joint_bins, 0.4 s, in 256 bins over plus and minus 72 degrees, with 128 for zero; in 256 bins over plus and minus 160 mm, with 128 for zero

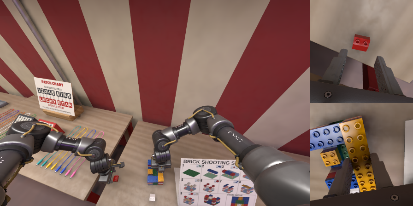R joints 70 7 -115 103 -68 -25 10, 360 -65 93, 0 0 -100, -7 -100 0, 31. L joints 72 31 -125 112 -53 -30 -111, 354 232 73, 0 0 -100, -99 12 0, 46. Torso joints 900. Base. Head -6 40. Camera 135 -8 825, 76 -8 -65, -10 -99 0

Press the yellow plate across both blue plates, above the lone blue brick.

126 127 127 124 130 127 124 1 122 126 128 119 133 128 121 106 128 128 128 128 128 128
